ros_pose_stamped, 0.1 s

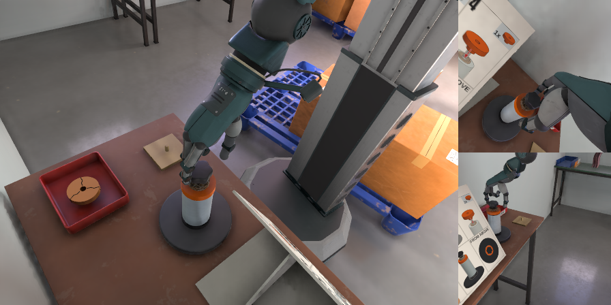R 587 101 970, 2 0 -100, 99 16 2, 41, tips 15 10 124, 16 89 125, 7 43 74. Camera 749 328 1329, -43 -49 -76, -83 55 12
pose: {position: {x: 0.5870, y: 0.1010, z: 0.9700}, orientation: {x: 0.646, y: 0.763, z: 0.006, w: 0.007}}
gripper: {position: 0.0409}
thumb: {thumb_x: 0.0148, thumb_y: 0.0104, thumb_z: 0.1242}
index: {index_x: 0.0160, index_y: 0.0893, index_z: 0.1255}
middle: {middle_x: 0.0066, middle_y: 0.0433, middle_z: 0.0744}

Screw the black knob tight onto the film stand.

pose: {position: {x: 0.5874, y: 0.0990, z: 0.9698}, orientation: {x: 0.647, y: 0.763, z: 0.006, w: 0.007}}
gripper: {position: 0.0387}
thumb: {thumb_x: 0.0144, thumb_y: 0.0103, thumb_z: 0.1242}
index: {index_x: 0.0140, index_y: 0.0843, index_z: 0.1255}
middle: {middle_x: 0.0066, middle_y: 0.0433, middle_z: 0.0746}
